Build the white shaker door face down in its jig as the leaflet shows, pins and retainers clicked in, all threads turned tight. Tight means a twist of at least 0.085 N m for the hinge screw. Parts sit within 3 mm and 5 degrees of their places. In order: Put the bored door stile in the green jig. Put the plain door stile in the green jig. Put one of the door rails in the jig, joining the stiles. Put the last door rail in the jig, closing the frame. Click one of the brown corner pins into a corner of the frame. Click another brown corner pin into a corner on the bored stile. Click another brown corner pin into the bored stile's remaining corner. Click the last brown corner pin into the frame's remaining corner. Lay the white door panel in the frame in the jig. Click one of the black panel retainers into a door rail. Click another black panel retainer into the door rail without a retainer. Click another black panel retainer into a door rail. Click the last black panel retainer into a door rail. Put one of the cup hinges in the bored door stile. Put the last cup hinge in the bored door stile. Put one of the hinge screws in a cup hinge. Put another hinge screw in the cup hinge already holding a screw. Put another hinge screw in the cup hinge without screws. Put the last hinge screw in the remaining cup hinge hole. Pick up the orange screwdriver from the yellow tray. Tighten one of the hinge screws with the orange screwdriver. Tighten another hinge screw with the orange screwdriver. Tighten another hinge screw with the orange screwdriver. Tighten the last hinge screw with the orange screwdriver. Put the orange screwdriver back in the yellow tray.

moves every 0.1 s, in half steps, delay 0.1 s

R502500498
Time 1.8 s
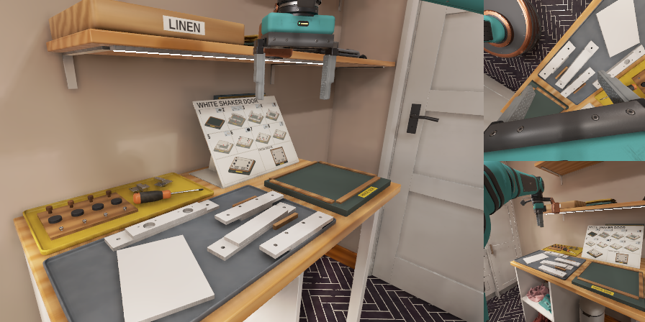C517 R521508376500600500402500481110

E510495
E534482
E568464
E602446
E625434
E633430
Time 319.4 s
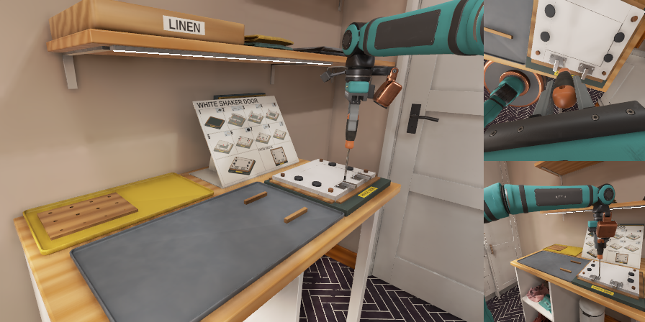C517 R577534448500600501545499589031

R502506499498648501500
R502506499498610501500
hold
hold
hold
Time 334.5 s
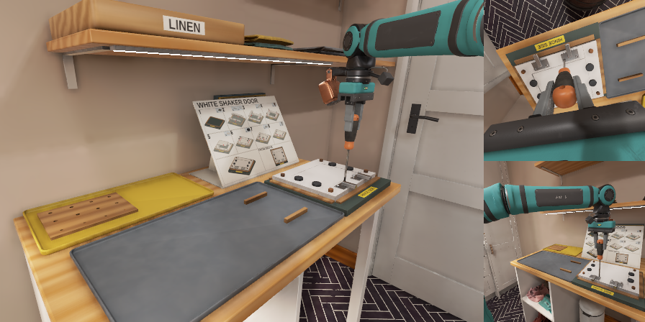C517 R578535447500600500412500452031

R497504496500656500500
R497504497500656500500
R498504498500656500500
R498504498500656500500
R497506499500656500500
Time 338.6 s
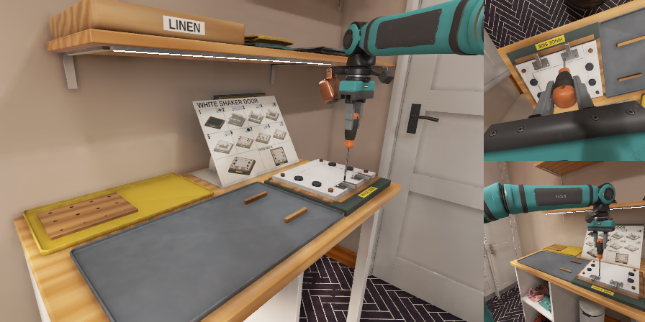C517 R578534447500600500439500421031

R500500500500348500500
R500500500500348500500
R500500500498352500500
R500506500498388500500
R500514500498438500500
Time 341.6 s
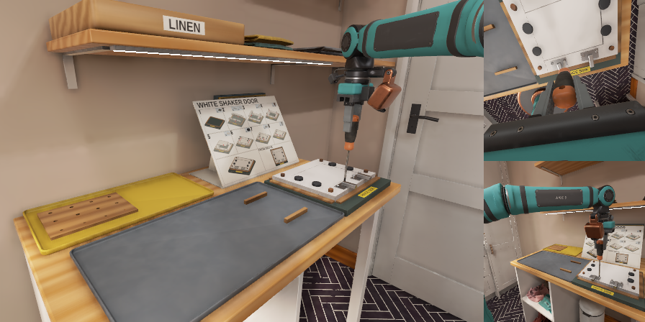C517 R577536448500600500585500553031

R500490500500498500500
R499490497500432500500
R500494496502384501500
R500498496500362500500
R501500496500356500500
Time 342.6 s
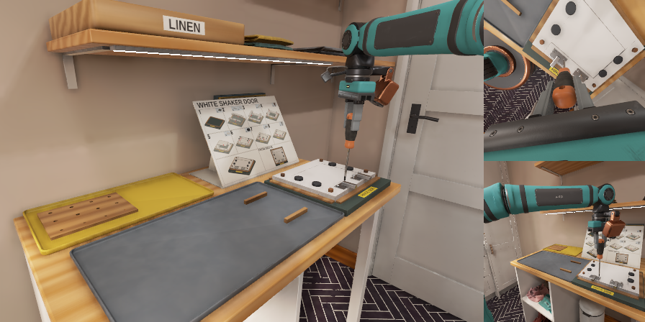C517 R577534447500600500467500595031

R501500496502352501500
R502498497502352501500
R503500497500352500500
R503500498500350500500
R502500499500350500500
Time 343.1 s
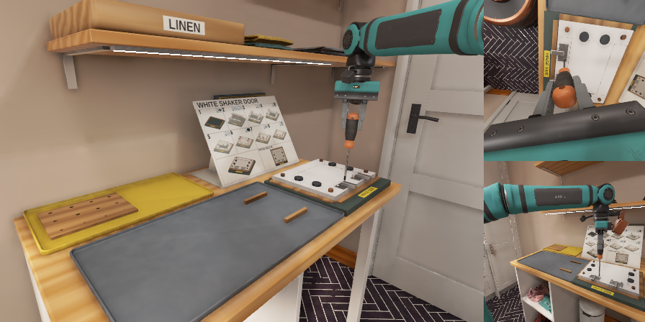C517 R577534447500600500403500524031

R502500500500354500500
R502506500500388500500
R502512498
R501514498500506500500
R499510497500570500500
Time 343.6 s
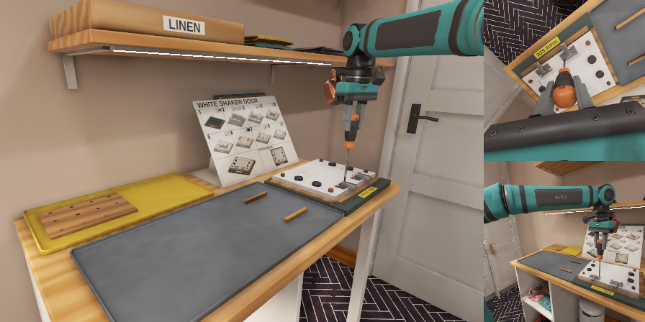C517 R578536447500600500409500459031

R499506497500616500500
R499504497500640500500
R498504498500648500500
R498504498500652500500
R498504499500652500500
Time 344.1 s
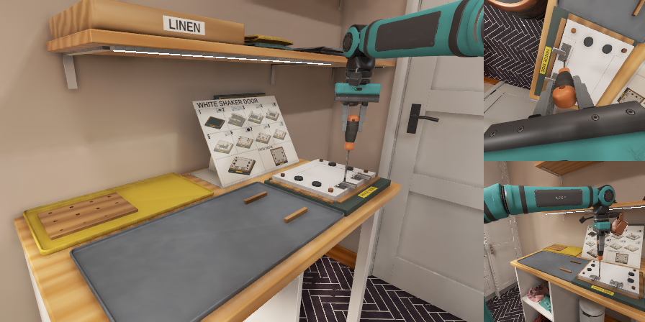C517 R577536447500600500409500542031

R497504499500652500500
R497504500500644500500
R499504499500608500500
hold
hold
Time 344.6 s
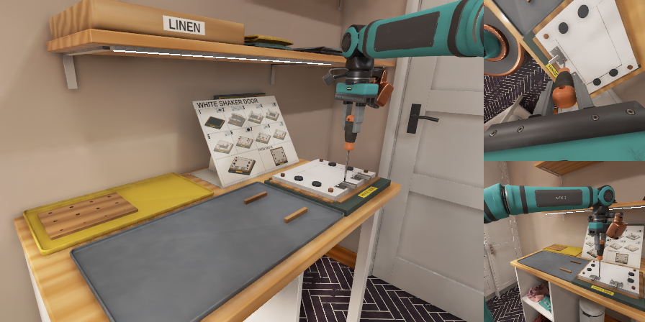C517 R577536447500600500470500595031

hold
hold
hold
R501502498499496502500
R501498498499486502500
R499486498
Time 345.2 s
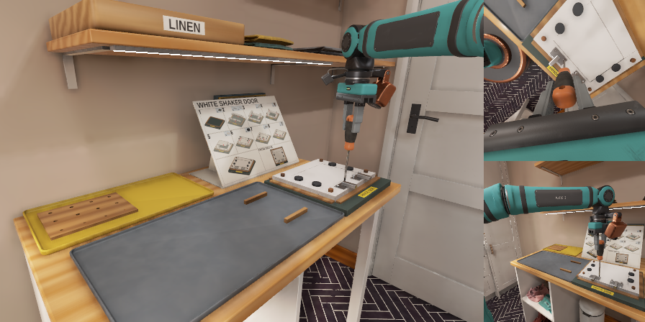C517 R577536447500600500472500596031

R499472498500482500500
R504470501500456500500
R509480505500420500500
R513492510500386500500
R514498512502366501500
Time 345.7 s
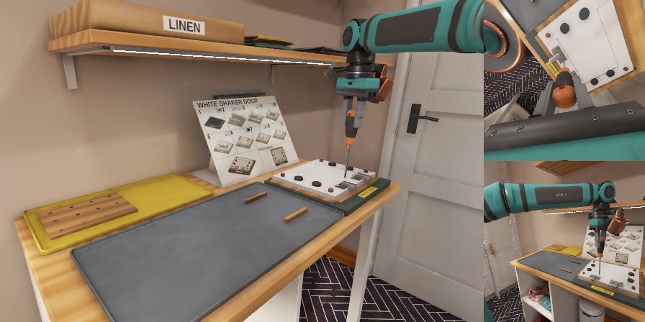C517 R578532448500600500446500584031

R515498514502358501500
R515498514501354501500
R514498512500354500500
R515500512500352500500
R516500512502352500500
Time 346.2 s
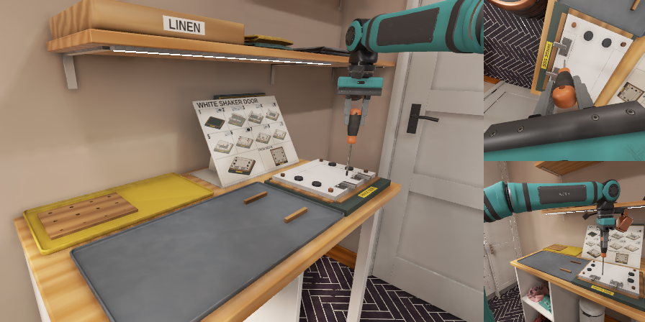C517 R580531451500600500400500505031

R515500513500352500500
R515500512500352500500
R516500512500352500500
R516500512500352500500
R516498512500354500500
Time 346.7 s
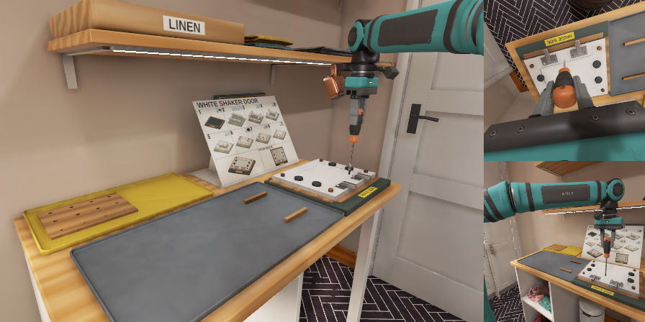C517 R583532454500600500442500419031

R514498513500354500500
R515498514500352500500
R516500512500352500500
R515500513500352500500
R515500512500358500500
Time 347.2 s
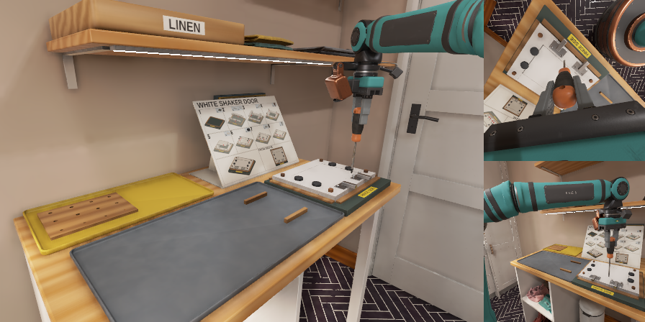C517 R586531457500600500536500407031

R513500511500370500500
R509506507500406500500
R506512503
R503520501499478498500
R502520499499500498500
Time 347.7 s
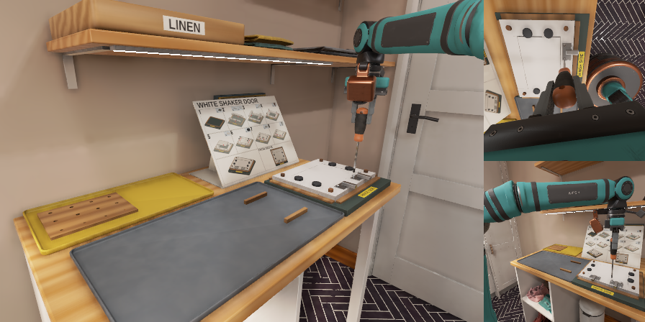C517 R588532459500600500587500451031

R499516498500542500500
R499508498500590500500
R501506497500628500500
R500506497500646500500
R500504497500652500500
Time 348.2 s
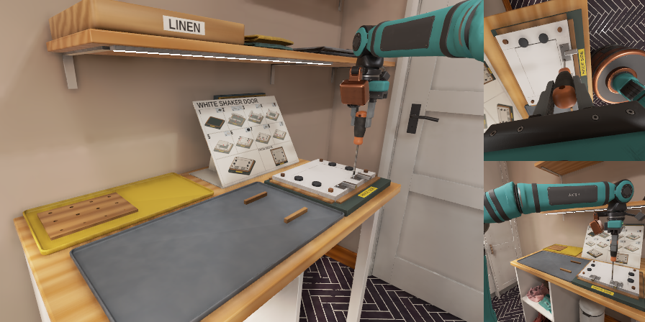C517 R588534459500600500558500419031

R500504496500654500500
R501504498500656500500
R500504496500656500500
R500504498500656500500
R501504496500656500500
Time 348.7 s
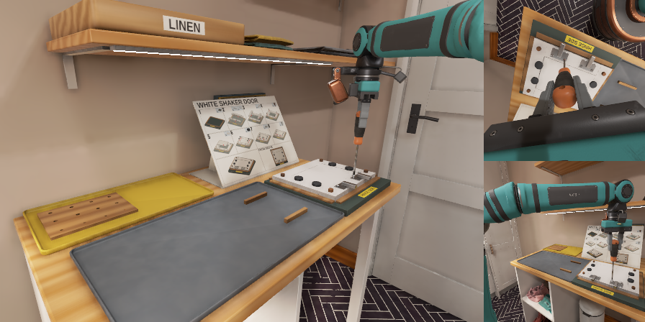C517 R589534459500600500461500408031

R501504497500656500500
R500504497501654502500
R500504497500654500500
R499504497500654500500
R499504498500656500500
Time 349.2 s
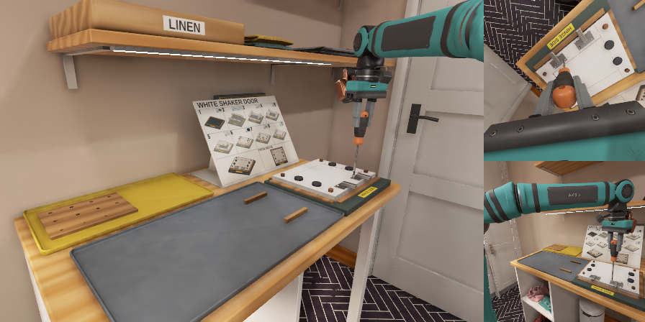C517 R589534458500600500401500486031

R498504498500656500500
R498504498500656500500
R499504498500656500500
R499504498500656500500
R499504499500656500500
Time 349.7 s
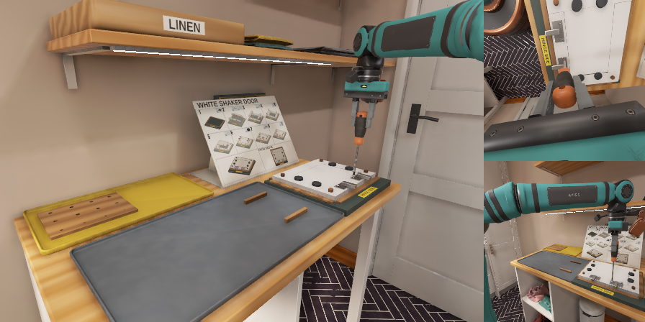C517 R588534458500600500438500578031

R498504499500656500500
R498504499500654500500
R498504498500654500500
R500504498500654500500
R499504498500656500500
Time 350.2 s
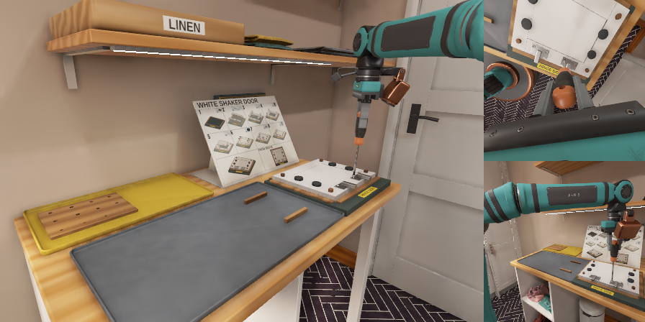C517 R588534458500600500535500594031

R500504500500648500500
R500504500500610500500
R500504500500564500500
R501504498500528500500
hold
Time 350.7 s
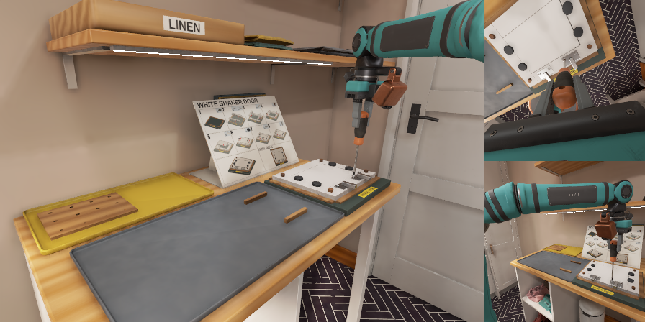C517 R588534459500600500591500542031

hold
hold
R501496498
R501490498500492500500
R499488497500454500500
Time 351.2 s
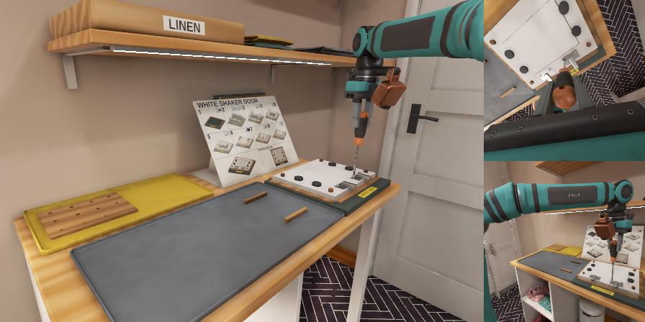C517 R588534459500600500591500540031

R499490497500410500500
R499496497500372500500
R499500497500354500500
R500500497500350500500
R501500497500348500500
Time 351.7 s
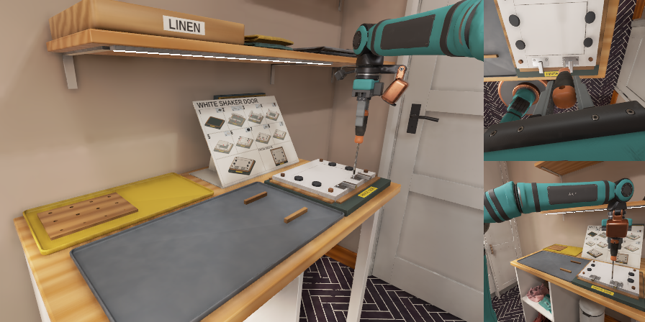C517 R588533459500600500539500592031

R501500497502348499500
R502500498502346500500
R502500496502346500500
R501500496500346500500
R501500498500346500500
